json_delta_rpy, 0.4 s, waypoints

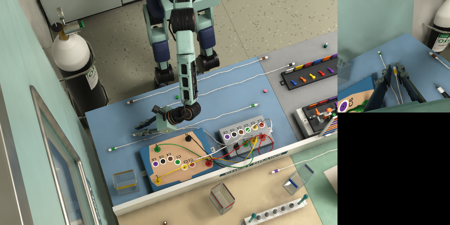R 565 -372 905, -19 -74 -64, -97 25 0, 18. Base. Camera 1317 -436 2838, -38 10 -92, 31 95 -2

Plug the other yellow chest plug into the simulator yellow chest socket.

{"arm": {"position": {"x": 2.2, "y": 0.8, "z": -35.4}, "rotation": {"roll": 0.0, "pitch": 0.0, "yaw": -0.4}}, "base": {"forward": 0.1, "left": 0.0, "turn_left": 0.0}}
